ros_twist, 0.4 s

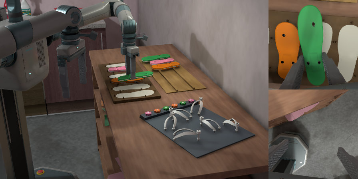R 473 -291 250, 0 0 -100, 0 -100 0, 128. L 480 314 76, 1 0 -100, 69 -73 0, 45. Base. Camera 1076 -1412 753, -29 88 -38, 95 31 -3

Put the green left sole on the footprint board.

right_twist: {linear: {x: 0.000, y: -0.001, z: 0.000}, angular: {x: 0.00, y: 0.00, z: 0.00}}
right_gripper: {position: 0.128}
left_twist: {linear: {x: -0.025, y: -0.039, z: -0.046}, angular: {x: 0.01, y: -0.01, z: -0.27}}
left_gripper: {position: 0.042}
cmd_vel: {linear: {x: 0.000, y: 0.000}, angular: {z: 0.000}}
